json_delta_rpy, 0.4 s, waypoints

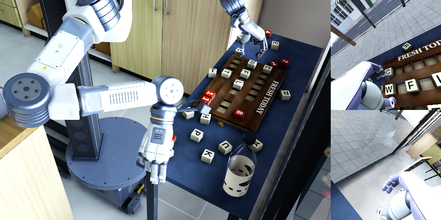R 259 -554 850, 1 0 -100, -21 -98 0, 39, tips 15 20 124, 24 73 125, 6 74 125, -10 41 66, -21 39 59. L 594 12 849, 0 0 -100, -98 19 0, 42, tips 15 -18 124, 24 -75 125, 6 -75 125, -10 -41 66, -21 -38 59. Base. Camera 257 -1086 1588, 1 72 -69, 100 1 3

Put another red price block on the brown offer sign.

{"right": {"position": {"x": 9.1, "y": 81.0, "z": -17.3}, "rotation": {"roll": 0.4, "pitch": 0.5, "yaw": -26.7}, "thumb": {"thumb_x": -0.1, "thumb_y": 0.2, "thumb_z": -0.1}, "index": {"index_x": 0.0, "index_y": 1.0, "index_z": 0.0}, "middle": {"middle_x": 0.0, "middle_y": -1.0, "middle_z": 0.2}, "ring": {"ring_x": 0.0, "ring_y": 0.0, "ring_z": -0.6}, "little": {"little_x": 0.0, "little_y": 0.0, "little_z": 1.0}}, "left": {"position": {"x": 75.8, "y": 20.6, "z": -17.8}, "rotation": {"roll": -0.4, "pitch": 0.0, "yaw": -1.5}, "grip": 0.43, "thumb": {"thumb_x": -0.1, "thumb_y": -0.5, "thumb_z": 0.0}, "index": {"index_x": 0.0, "index_y": -0.2, "index_z": 0.0}, "middle": {"middle_x": 0.0, "middle_y": -0.1, "middle_z": 0.1}, "ring": {"ring_x": -0.1, "ring_y": 0.0, "ring_z": -0.6}, "little": {"little_x": 0.7, "little_y": -0.2, "little_z": -0.6}}}
